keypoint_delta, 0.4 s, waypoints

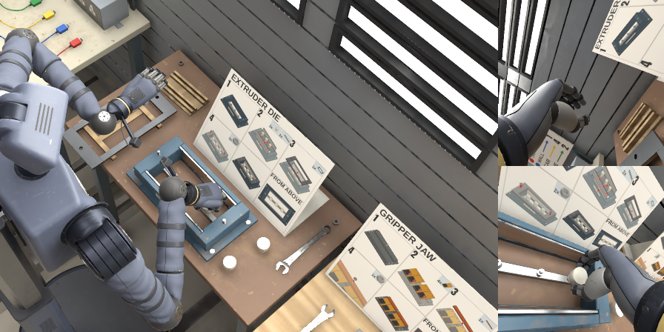R -20 1758 864, 0 100 0, 91 0 42, 32, tips 16 23 124, 24 70 126, 6 70 126, -10 43 56, -22 42 51. L -176 1626 1187, 27 58 77, -70 67 -25, 20, tips 15 -29 124, 21 -64 125, 4 -64 125, -12 -65 121, -28 -66 109. Base. Camera 2677, 5 87 49, 100 -6 0

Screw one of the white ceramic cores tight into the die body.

R500500501532499460469500535t500496500i500505500m500504500r500499500l500499500 L500500499503496501497502499t500500500r500500500l500500500 B500500500
